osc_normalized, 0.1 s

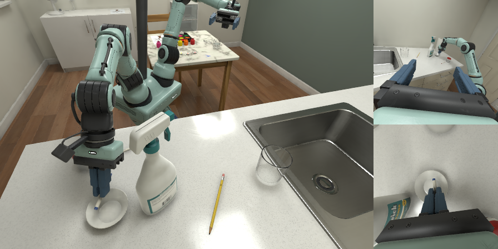R 287 -667 69, 15 -41 -90, -94 -35 0, 7. L 279 92 282, 14 -99 -7, -99 -14 8, 94. Camera 579 -776 487, -36 66 -66, 87 48 1

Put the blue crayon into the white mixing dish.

[0.005, -0.010, -0.046, 0.076, 0.032, -0.001, 1.00, 0.000, 0.000, 0.000, 0.000, 0.000, 0.000, -1.00]
